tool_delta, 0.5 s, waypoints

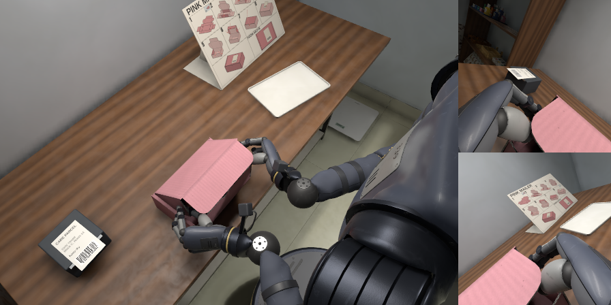R 13 749 514, -87 40 29, 25 -14 96, 0, tips 18 37 125, 24 54 126, 7 50 126, -11 43 56, -22 42 51. L -126 750 334, -49 40 77, 87 14 48, 0, tips 19 -37 124, 25 -52 126, 7 -48 124, -10 -43 56, -22 -42 51. Base. Camera 1648, -1 83 56, 100 2 0

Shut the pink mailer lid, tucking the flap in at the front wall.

R499497502502499499524t498485500i501515499m501519500r500498504l501498504 L500504503498500501500t499458474i490527485m498515491r500500500l501501500 B500500500
